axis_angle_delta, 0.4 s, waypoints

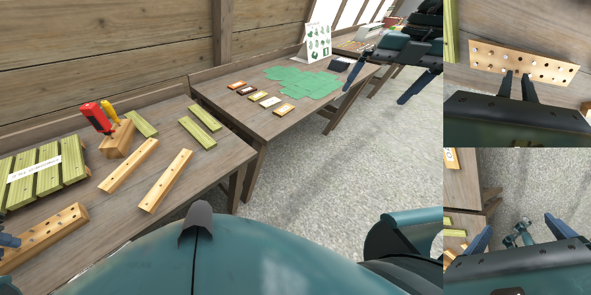R 421 -444 316, 1 1 -100, -64 -77 -1, 110. L 236 500 74, -1 0 -100, 58 -81 0, 20. Base. Camera 108 -10 499, 67 -8 -73, -12 -99 0

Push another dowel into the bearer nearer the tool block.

right position: 0.0 0.1 0.0
left position: 0.0 0.0 -1.6; rotation: 0.28 -0.34 -0.90 0.8
base: 0.0 0.0 0.0
